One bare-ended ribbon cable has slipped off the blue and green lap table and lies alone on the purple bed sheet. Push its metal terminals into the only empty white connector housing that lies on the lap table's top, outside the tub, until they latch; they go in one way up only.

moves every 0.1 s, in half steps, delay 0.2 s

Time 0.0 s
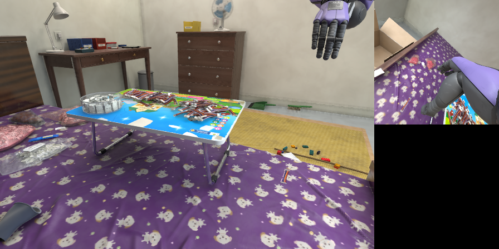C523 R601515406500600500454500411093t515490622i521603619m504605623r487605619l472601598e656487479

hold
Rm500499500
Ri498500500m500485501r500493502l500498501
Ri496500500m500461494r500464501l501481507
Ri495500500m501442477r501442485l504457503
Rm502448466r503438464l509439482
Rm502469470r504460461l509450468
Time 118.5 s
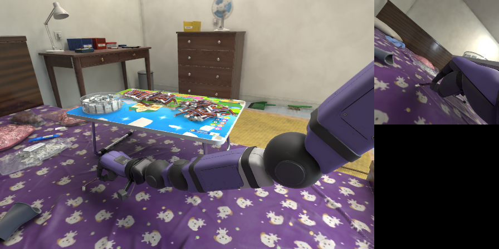C523 R431606391441574531437433539000t517543623i519553620m507533571r492529564l483531556e546552331

R492508503498498494500
R498510502
R502508500
R504504498
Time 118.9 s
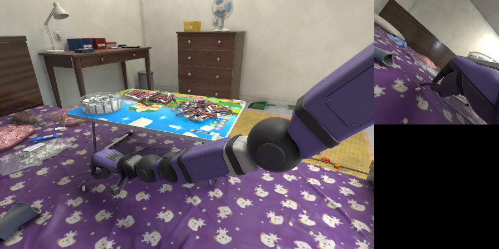C523 R426606393444577529433437539000t517543623i519553620m507533571r492529564l483531556e540547334

R508504495
R513504493500502502500
R513502493
R513502493502500502500
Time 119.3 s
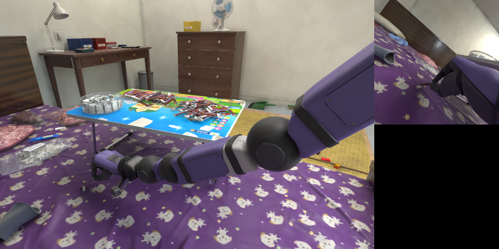C523 R427607393444578529433437539000t517543623i519553620m507533571r492529564l483531556e540547334

R514502495502500504500
R519504493
R519502493500500504500
R519502491502500504500
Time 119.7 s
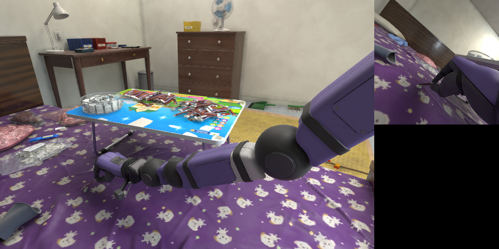C523 R430608391443576530434436539000t517543623i519553620m507533571r492529564l483531556e544550332

R519502491
R519504489502500502500
R521502490500500504500
R523502490500502504500
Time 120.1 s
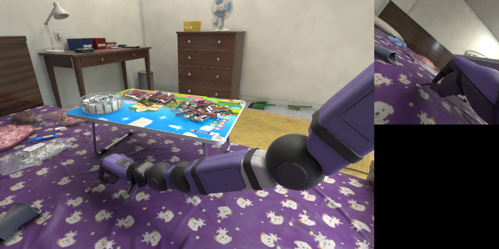C523 R434608390441575531436434539000t517543623i519553620m507533571r492529564l483531556e549554330

R525502490502502504500
R523504488
R523504490
R514500495500500502500
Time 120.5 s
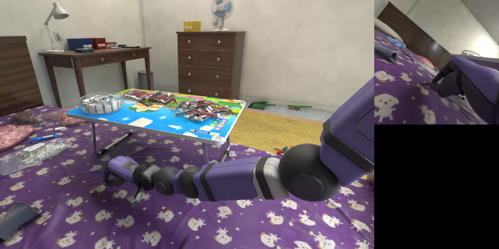C523 R438609388440573531438432539000t517543623i519553620m507533571r492529564l483531556e554557327

hold
R498500500
hold
hold
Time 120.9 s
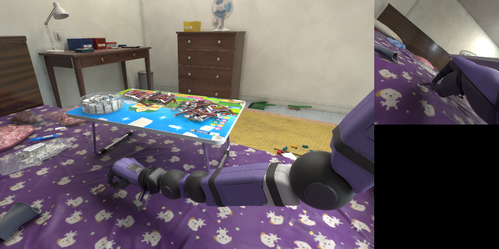C523 R441609386439572532439431539000t517543623i519553620m507533571r492529564l483531556e557559325

R500496496500502496500
R498494494499504492500
R501492492497506492500
R505494492497506492500
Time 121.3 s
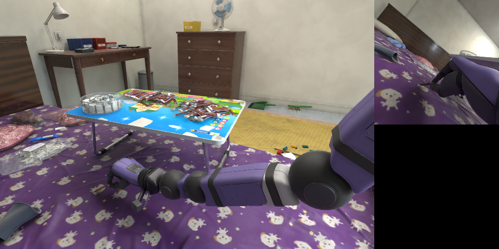C523 R441609386439573532438432539000t517543623i519553620m507533571r492529564l483531556e557559324

R511494491497506492500
R515494489497504492500
R519494485497504492500
R523494484499506490500
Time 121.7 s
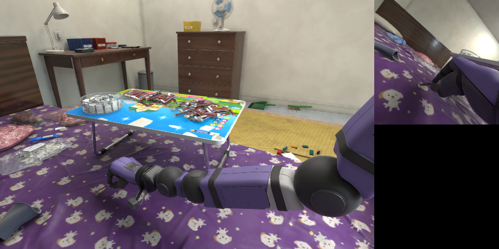C523 R442608385445577533436436543000t517543623i519553620m507533571r492529564l483531556e559560322

R527492482499506490500
R530494480497504492500
R536494479497504492500
R540496477497504492500
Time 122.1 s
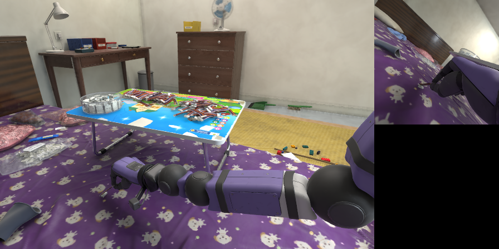C523 R447606381452581533434441546000t517543623i519553620m507533571r492529564l483531556e564562318

R544496475
R548500478
R550500478
R548500478
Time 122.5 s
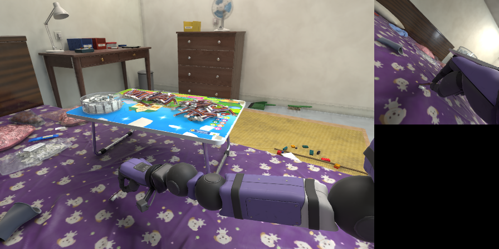C523 R455605377456584532432446549000t517543623i519553620m507533571r492529564l483531556e572565314

R546500475
R548502476
R550502478
R550500478
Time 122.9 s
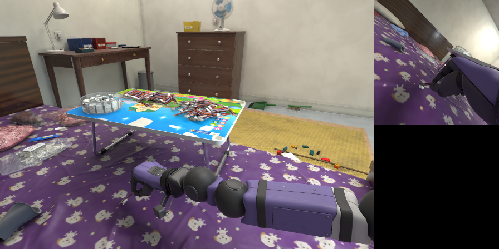C523 R465605372456584532432446549000t517543623i519553620m507533571r492529564l483531556e582567309

R548500478
R546500475
R548500478500502500500
R548500478
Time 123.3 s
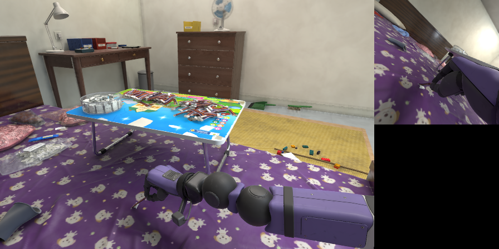C523 R475606367457584532432446549000t517543623i519553620m507533571r492529564l483531556e592567305

R548500478
R548502478
R548500478
R548500478
